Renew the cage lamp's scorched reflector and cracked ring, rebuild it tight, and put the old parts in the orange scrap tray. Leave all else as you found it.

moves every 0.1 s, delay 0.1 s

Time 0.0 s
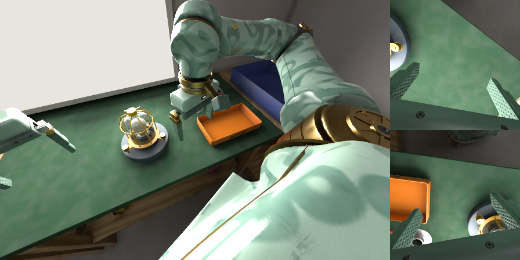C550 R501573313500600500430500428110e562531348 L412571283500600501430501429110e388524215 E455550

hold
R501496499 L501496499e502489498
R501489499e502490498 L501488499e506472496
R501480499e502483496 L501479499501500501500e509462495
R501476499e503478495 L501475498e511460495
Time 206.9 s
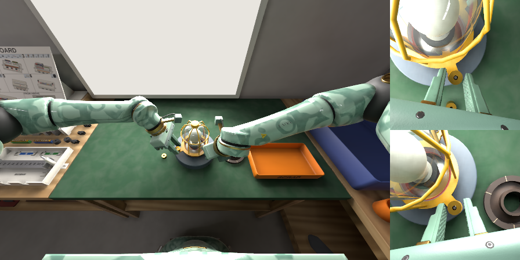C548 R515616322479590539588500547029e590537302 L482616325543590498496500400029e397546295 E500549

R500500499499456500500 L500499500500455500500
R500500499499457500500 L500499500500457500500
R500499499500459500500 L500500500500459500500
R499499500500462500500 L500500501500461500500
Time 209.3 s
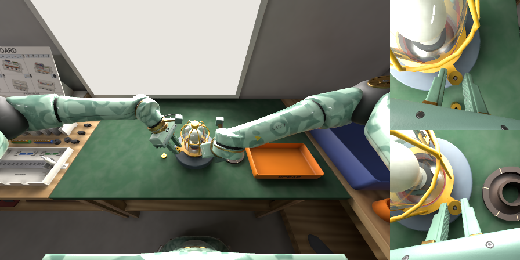C548 R515616322486590542595500530029e587539303 L482616325543590491478500402029e400545297 E500549

R500499499499457499500 L500499501500457500500
R501499498499456499500 L500499500500456500500
R500500498499457500500e509482494 L500499500500456500500
R500500499500458500500 L500499501500457500500
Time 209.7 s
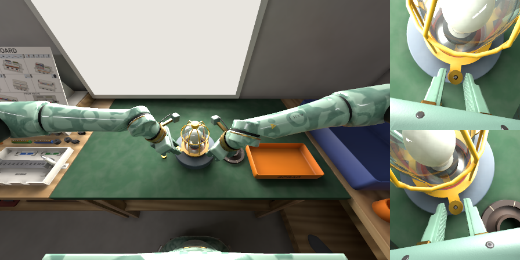C548 R515617321463590522551500586029e598533298 L482616325538590521549500413029e395545294 E500549

R499499500500459500500 L499499501500459500500
R500499499500462500500 L499499501501462500500
R500499499500464500500 L500499501501464500500e520503512
R499500498499466499500 L500499501500466500500
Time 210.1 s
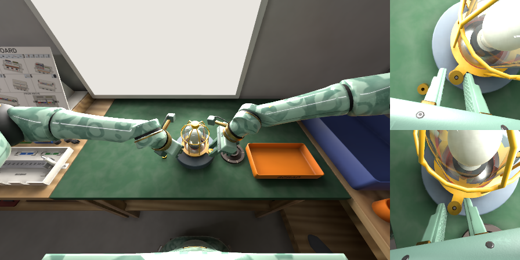C548 R515616321456590501501499600029e597530298 L482616326523590538586500449029e399548296 E500549

R499499498499478500471 L500499500500478501471
R499499499500502500500 L500500499500503500500
R500500500501523500500 L500500499500524500500
R500500500501533500500e508492495 L500500499500534500500
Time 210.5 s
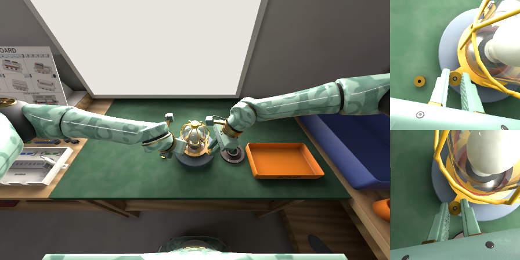C548 R514616321457590494486500599019e595532299 L482616326517590540593500463019e404549298 E500549

R501500500501536501500 L499500499500537500500
R501500499500538501500 L499500499500539500500
R501500499500539501500 L499500499500539500500
R501500499500541501500 L498500499500540500500
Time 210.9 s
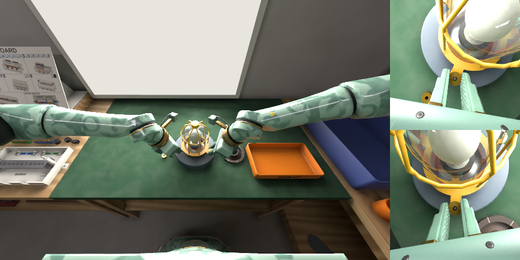C548 R515616322460590518541500591019e597530298 L483616326536590525558500418019e396546294 E500549

R501500499500543501500e491515506 L498500499500543500500
R501500499500544501500 L498500499500544500500
R501500499500543501500 L497500500501543500500
R500500499500539501500e473505512 L497500500501539500500
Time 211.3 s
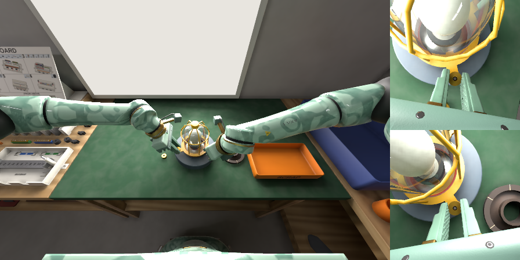C548 R515616322483590541592500540019e590537302 L483616325544590494488499401019e398543296 E500549

R500500499500534501500 L497500501501533500500
R500499498500513501500 L498500501501513500500
R500499498500487500510 L498500502501488500510
R499500498500469500500 L498500502501469500500
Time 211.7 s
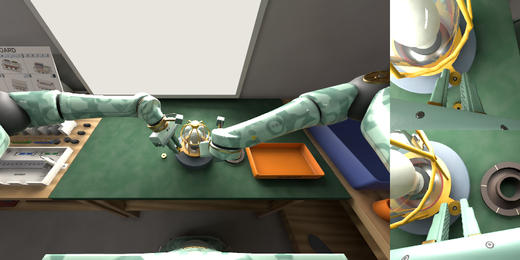C548 R515616322490590543597500522029e586537303 L482616325542590487470500405023e400543297 E500549

R499499499500460500500 L498500502500460501500
R499499499499456499500 L500499501500456500500
R500499499500455499500e517484490 L500499500500455500500
R500500499500457500500 L500499500500457500500
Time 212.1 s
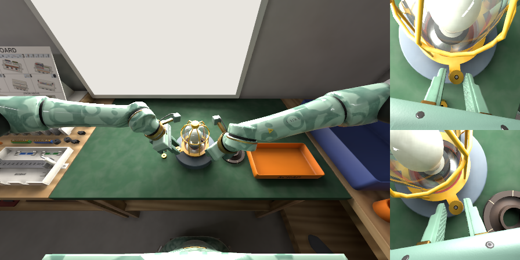C548 R515616321470590531571500571029e595535299 L482616325542590511525500403029e396542294 E500549

R500499499499459500500 L500499501501458500500
R500499500499461500500 L500500501501460500500
R499499500500463500500 L500499501500463500500
R498499499500465500500e500512502 L500499501500465500500e518504511
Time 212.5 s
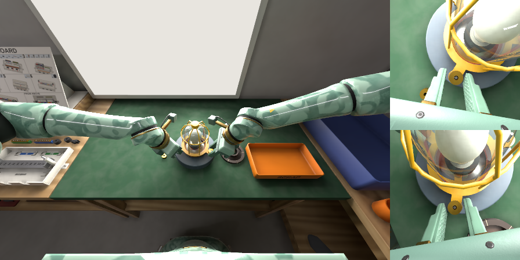C548 R515616322457590505511500599029e596528298 L482616326526590535581500441029e399546296 E500549

R499499497500467500500 L500499500501467500500
R500500498500470500500 L500500500501471501500
R499499499500482500500 L499499500500482500500
hold
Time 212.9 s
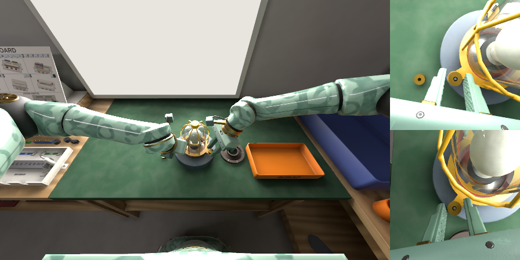C548 R514616321458590487471500596029e595533299 L482616326510590543598500478029e406547300 E500549

R500499499500499500500
L500500499
hold
R500500499500502499471 L500500499500502501471
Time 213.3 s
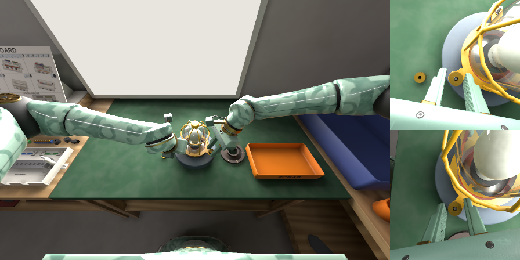C548 R514616321458590487470500595029e595533299 L482616326510590543598499478029e406547300 E500549

R501500499500513499500 L501500498500513501500
R502501500501525500500e508495495 L502501498500525500500
R502501500501533501500e510497494 L501501498500533500500
R502501500500536501500 L501500499499537499500
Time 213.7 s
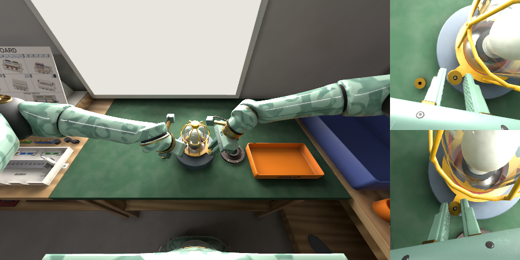C548 R515616321457590498495499600019e597532299 L482616326520590539589501454022e403547299 E500549

R502501500500538501500 L501500499499538499500
R502501499500540500500 L500500499500539500500
R502501499500541501500 L500500499501540500500e496486498
R502501499500543501500 L500500499501542500500
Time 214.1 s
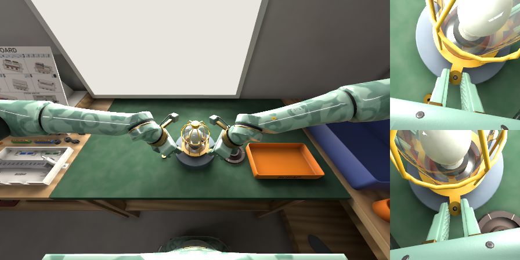C548 R515616322463590523552499586019e598532298 L483616325539590520547499412019e396544294 E500549

R502501499500544501500 L500500499501543501500
R501501499500544501500 L500500500501544501500
R501501499500541501500e473507512 L499500500500541501500
R501501498500536501500 L499500500500535500500
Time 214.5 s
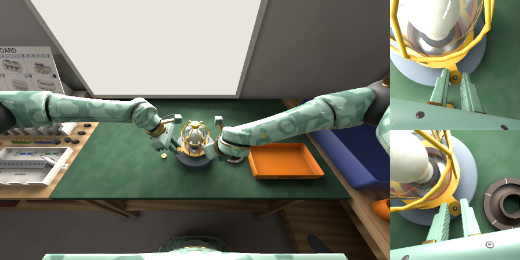C548 R515616322485590542593499536019e592538301 L482616325543590492483500401019e398540296 E500549

L500500501501517500500
R500501498499492500500 L500500501501491501500
R500501498499471500510 L500500501501471501510
R500501498499461500500 L500500501501461501500
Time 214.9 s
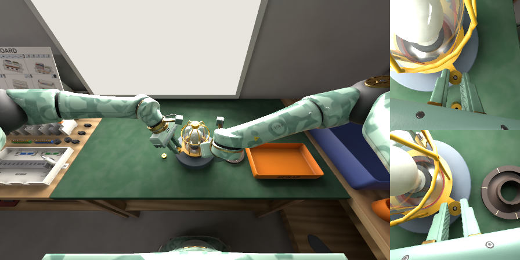C548 R515617322486590542594500533020e590539302 L482617325543590492481500402029e400541297 E500549

R500500498499458499500e526490488 L500500501500458500500
R499499499500457499500 L500499500500457500500
R499499498499457499500 L500499499500457500500
R500499499499458499500 L500499500500457500500
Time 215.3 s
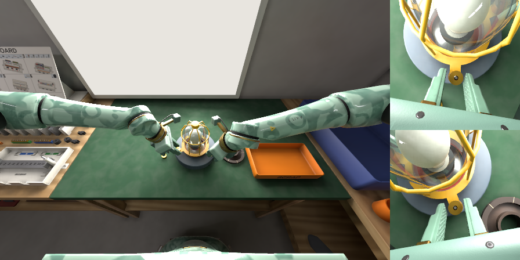C548 R515617321464590524555499583029e598534298 L482617325539590519543500410029e397539295 E500549

R500499500500459500500 L500500501500458500500
R500499500500461500500 L499499501501460500500
R500499499499463500500 L500499500501463500500
R500500498499466500500 L500499501501466500500
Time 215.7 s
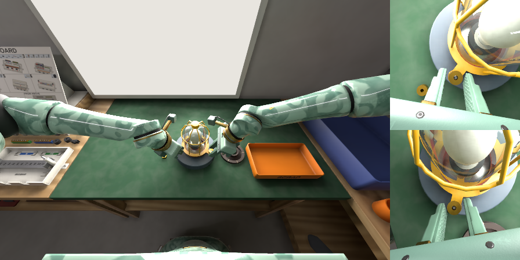C548 R515617322457590504507499600029e597530298 L482616325524590536583500445029e400543297 E500549

R499500498499470500471 L500500500500470501471
R499499498500491500500 L500500500500492501500
R500499499501516500500 L500500499500517500500
R500499500501530500500 L500500499500531500500e480494491
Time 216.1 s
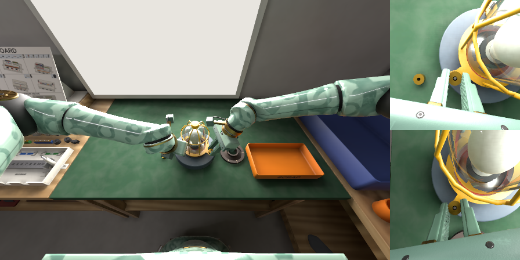C548 R515617321457590492482500598019e596533299 L482616325514590541594500467019e406545300 E500549

R500499500501535501500e503491497 L500500499500536500500
R500499500500537501500 L499500499499538500500
R500500499500539501500 L499500499499540500500
R500499499500539501500 L499501499500540500500
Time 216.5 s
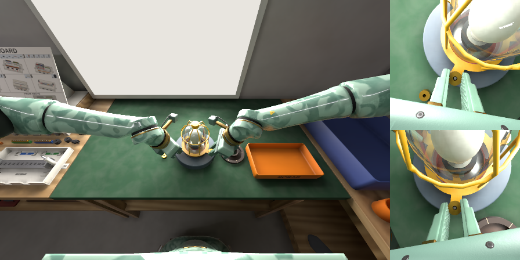C548 R515617322461590519542500591019e597531298 L483617325536590525557500418019e397541295 E500549

R500499500500541501500 L499501499500541500500
R500499499500542501500e487513508 L498501500500542500500
R500499499500542501500 L498501500501543500500
R500499499500542501500 L498501500501542500500
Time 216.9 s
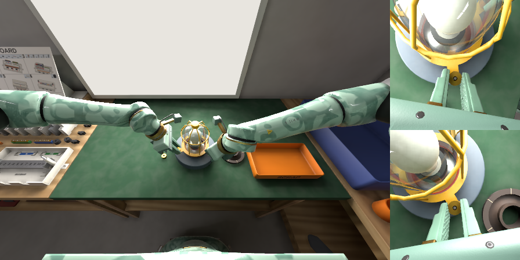C548 R515617322480590539588499548019e592536301 L483616324544590498497499400019e398539296 E500549

R500499499500538501500 L498501501501537500500
R500499499501525501500e481503507 L498500501501525500500
R499499499500499501500 L498500502501500500500
R499499499500477500510 L498500502501477500510
